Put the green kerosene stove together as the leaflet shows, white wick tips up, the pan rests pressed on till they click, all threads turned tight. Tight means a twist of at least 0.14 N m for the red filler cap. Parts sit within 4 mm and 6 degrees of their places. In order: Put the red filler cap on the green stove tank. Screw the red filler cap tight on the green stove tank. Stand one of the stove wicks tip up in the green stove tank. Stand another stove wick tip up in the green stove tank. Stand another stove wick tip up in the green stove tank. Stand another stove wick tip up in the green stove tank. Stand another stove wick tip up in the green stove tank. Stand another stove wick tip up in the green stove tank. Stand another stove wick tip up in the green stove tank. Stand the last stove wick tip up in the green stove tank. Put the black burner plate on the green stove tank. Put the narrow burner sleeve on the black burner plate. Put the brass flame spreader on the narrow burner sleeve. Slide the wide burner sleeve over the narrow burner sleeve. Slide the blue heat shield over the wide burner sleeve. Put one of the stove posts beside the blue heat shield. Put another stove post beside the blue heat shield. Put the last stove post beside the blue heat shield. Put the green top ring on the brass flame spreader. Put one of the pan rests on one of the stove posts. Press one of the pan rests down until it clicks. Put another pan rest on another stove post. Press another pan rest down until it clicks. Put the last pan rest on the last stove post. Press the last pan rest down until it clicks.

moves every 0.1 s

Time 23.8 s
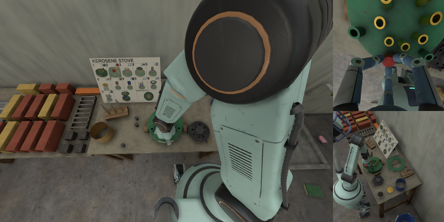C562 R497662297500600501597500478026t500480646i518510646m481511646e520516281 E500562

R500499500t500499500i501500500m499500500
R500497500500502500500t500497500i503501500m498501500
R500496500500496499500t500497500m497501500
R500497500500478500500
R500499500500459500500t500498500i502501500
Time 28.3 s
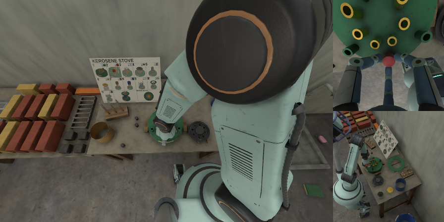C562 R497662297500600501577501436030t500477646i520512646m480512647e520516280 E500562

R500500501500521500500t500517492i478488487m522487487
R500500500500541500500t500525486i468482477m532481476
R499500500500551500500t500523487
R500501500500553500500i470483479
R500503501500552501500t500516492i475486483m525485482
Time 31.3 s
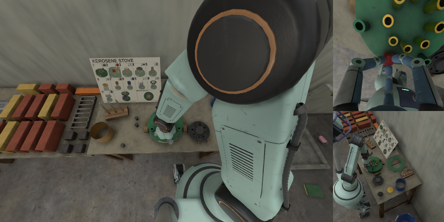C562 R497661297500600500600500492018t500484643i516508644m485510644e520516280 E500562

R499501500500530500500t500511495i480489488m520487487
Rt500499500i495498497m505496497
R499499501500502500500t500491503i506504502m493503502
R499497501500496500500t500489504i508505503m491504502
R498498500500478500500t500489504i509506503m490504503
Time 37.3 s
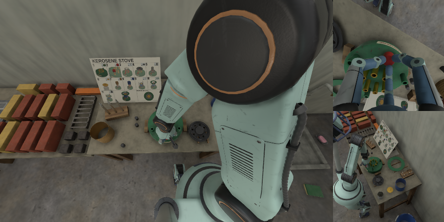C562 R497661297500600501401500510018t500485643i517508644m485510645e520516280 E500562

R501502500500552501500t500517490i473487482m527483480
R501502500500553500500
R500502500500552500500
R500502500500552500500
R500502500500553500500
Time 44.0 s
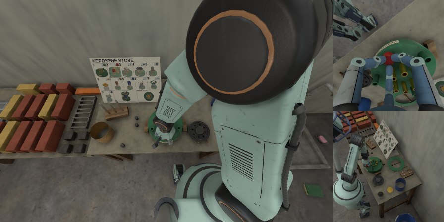C562 R497661297500600501458500591019t500484643i517506645m485511644e520516280 E500562

R500502500t500492503i502505502m495500502
Rt500490503i505507502m492502502
R500502500500501500500t500491502i507506502m492503502
Rt500495501i506505501m493503501
Rt500498501i503502501m497501501
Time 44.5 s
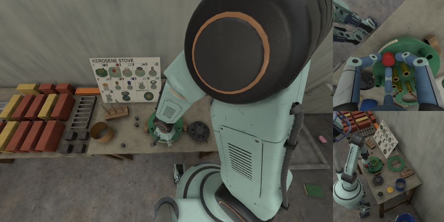C562 R497662297500600501463499593037t500474646i523513647m477513646e520516281 E500562

Rm499500500
Ri499499500m501500500
hold
R500502500
R500504499
hold
R500501500t500506499i495497499m504497500
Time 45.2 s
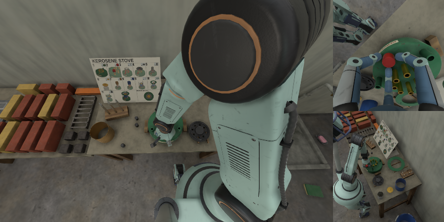C562 R497663296500600501463499593037t500473647i523513647m477514646e519517281 E500562

R500501500
Rt500505500i496498500
R500501500t500503499i495497498m504497498
R500501500500503500500t500515493i480488489m520488489
R500500500500518500500t500526484i468481476m532481476
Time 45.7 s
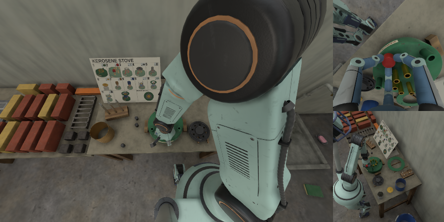C562 R497664297500600501468499595026t500480646i519510646m481511646e519517282 E500562

R500500500500532500500t500526484i467481475m533481475
R500500500500524501500t500525485i466484476m531481477
Rt500527484i463484473m531478476
R500499500500502500500t500528482i461485470m532475472
Ri460485469m532474472
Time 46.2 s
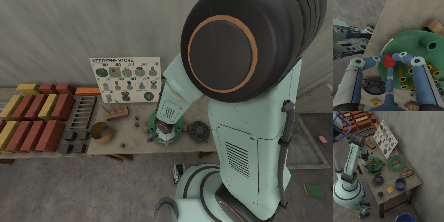C562 R497664296500600501495499600025t500481645i520507645m484514645e519517282 E500562

hold
Rt500529482i459485469m532473471
Ri458485468m532472470
Rt500529481
R500498501i458486468m532472470
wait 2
R500498500500520500500
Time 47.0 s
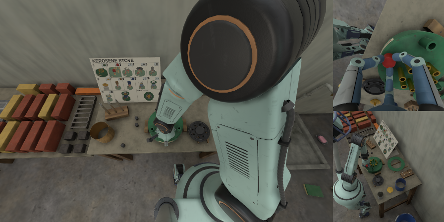C562 R497664297500600500495500600024t500481645i519507645m484513645e519517282 E500562

R500498500500536500500i458487468m532471470
R500498500500528500500
hold
Rt501529482i457489468m531469470
hold
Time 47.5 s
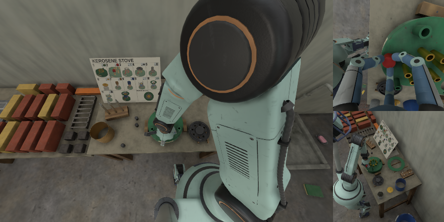C562 R497664296500600500529500596024t500481645i519506645m484514645e519517282 E500562

R501498500500500500500t501522487i465489476m528475477
R501498500500493500500t500508497i487496495m510491495
R501498500500486500500t500499500i501500500m499500500
R501499500500489500500t500497500i502501500m498501500
hold
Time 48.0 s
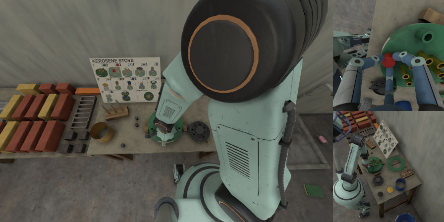C562 R497663297500600500516500599028t500479645i521507646m482514646e519517282 E500562

Rt500500499
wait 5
Ri499499499
hold
hold
R500493500t500501500i498499499
R501485501t500496502i499505501m501495501
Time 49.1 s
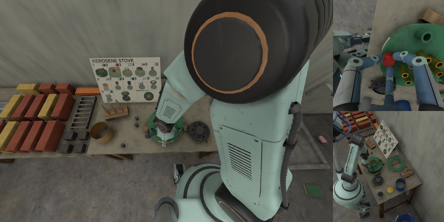C562 R497661297500600500515500599030t500478645i522507645m481515646e520516281 E500562

R505479506500499500500i500505501
R510477514
R518480527500499500500t500501500i500501500m500499500
R527486538500498500500t500516494i481490491m517490490
R531492543t500505500i497499500m502499500
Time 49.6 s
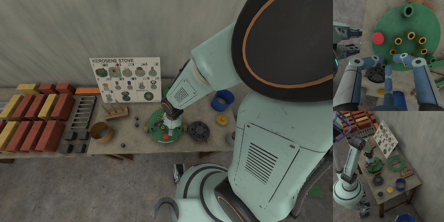C562 R507652310500600500512500599014t500483644i513508643m489506643e530511277 E500562

R532495545500498500500t500502501i499500502
R531497544t500501500i498499500m502499500
R531499544500498499500t500519490i477487485m523487484
R532500544500498499500t500505498i494496497m506497497
R532501545501498499500t500510496i488493493m512493493
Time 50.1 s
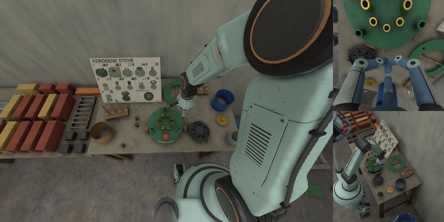C562 R524650334499600499509501600000t500489642i507503641m494502641e539515287 E500562

R532502545501498499500t500491505i509506506m489507506
R532503545
R532504545500498500500m490507505
R531505544
R531506544501498499500
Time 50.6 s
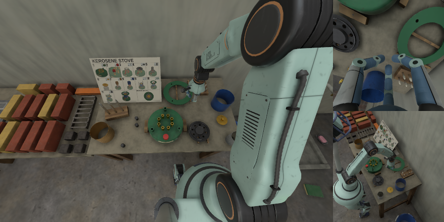C562 R541652358499600499506501600020t500482646i515508646m485509646e546523299 E500562

R531506544501498499500
R531507544
R531509543501499500500
R530512541501498500500
R527514538
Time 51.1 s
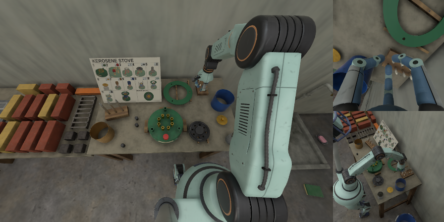C562 R558658381499600499502501600020t500482646i516509646m484509646e554538313 E500562

R518514526500499499500
R509511513
R503506505501499500500
hold
hold
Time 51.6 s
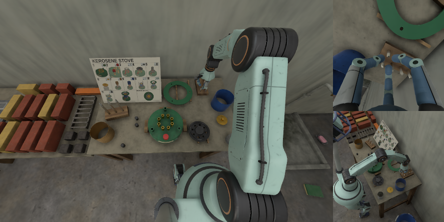C562 R562662387500600499501501600020t500482646i516509646m484509646e556546318 E500562

hold
R499504500
R499508500501501499500
R499513499
R499516499t500505500i496498500m504498500
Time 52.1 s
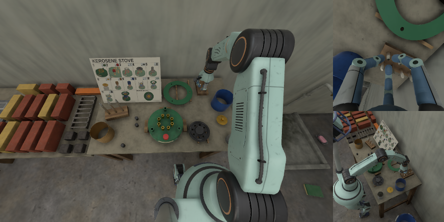C562 R562666386501600500502500600020t500482646i515509646m484509646e556547319 E500562

R499514500
R500509500t500505500i496498500m504497500
R500505500t500505500i496498500m504497500
Rt500505500i496498500m504497500
Rt500505500i496498500m504498500
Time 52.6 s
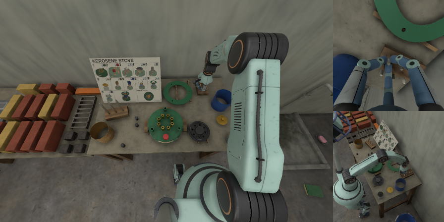C562 R561669387501600500502500600007t500489647i510506647m490506647e556550320 E500562

Rt500501499i498499499m502499499
Rt500505496i493496495m508496495
Rt500509495i488493492m512493492
R500499500t500510494i487492491m513492491
R500493500t500510495i487493492
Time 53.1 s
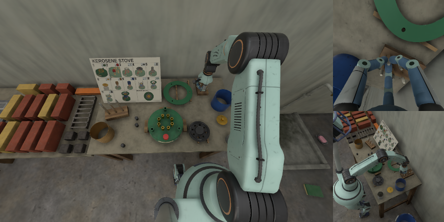C562 R561669386501600500502500600005t500490646i509505646m491505646e556550320 E500562

R500486500m512493492
R498482498i488493493
R495481494
R486482484
R477483474
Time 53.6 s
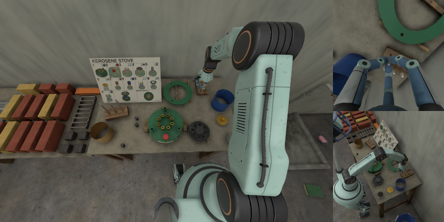C562 R557659382501600500502500600005t500490646i509505646m491505646e554542315 E500562

R471484466
R466484462
R466486461
R466487462
R466488461
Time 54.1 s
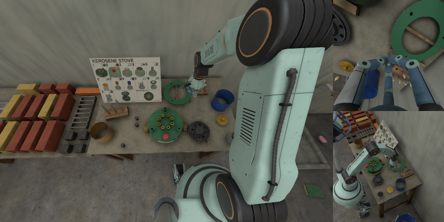C562 R539651361501600501502499600005t500490646i509505646m491505646e546526302 E500562

R466489461
R466489461
R466490461
R464490460
R465491460
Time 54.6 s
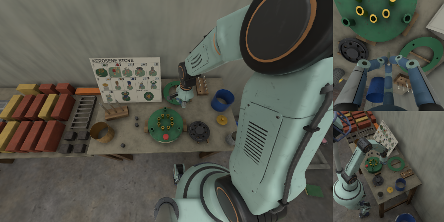C562 R520646340501600501502499600005t500490646i509505646m491505646e538516288 E500562

R466492461
R465493461
R465494461
R465495461
R466498462
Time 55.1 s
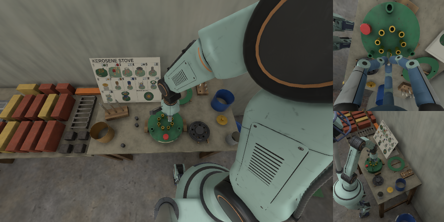C562 R501642318501600501502499600005t500490646i509505646m491505646e533510276 E500562

R469501466
R478505476
R487507486
R495506494
hold
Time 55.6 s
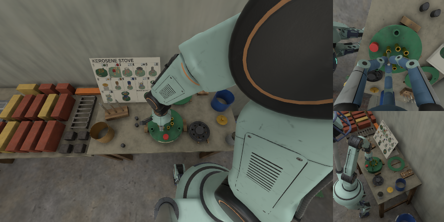C562 R493645309501600501502499600005t500490646i509505646m491505646e528510274 E500562

hold
hold
R501503501500500501500
R501507501
R501509501501500501500
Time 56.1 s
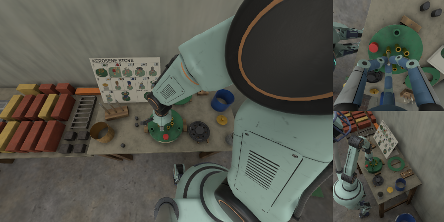C562 R493646309500600500502500600005t500490646i509505646m491505646e528511275 E500562

R500508500
R500504500
R500501500
hold
hold
R500508500
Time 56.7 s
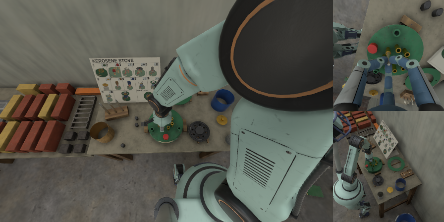C562 R493648309499600501502499600005t500490646i509505646m491505646e527511276 E500562

R500515500
R500518500
R500516500t500507497i490495495m509494495
R500510500t500502499i497498499m503498499
R500504500t500499500i501500500m499501500
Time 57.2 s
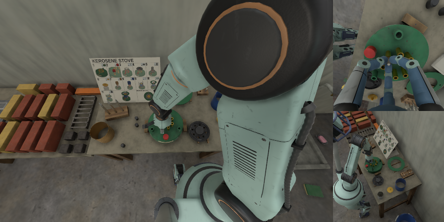C562 R493656309499600501502499600006t500490646i510505646m490505646e523515281 E500562

R500501500t500497500i503502500m497502500
Rt500495500i504503500m496503500
Rt500493500i506503500m495503500
Ri504502500
R500499500
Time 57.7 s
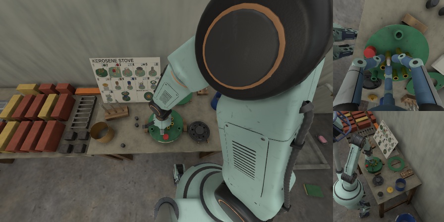C562 R493656309499600501502499600019t500482646i515509646m485509646e522515281 E500562

R500493500
R501486501
R505480506
R511479514
R521484526
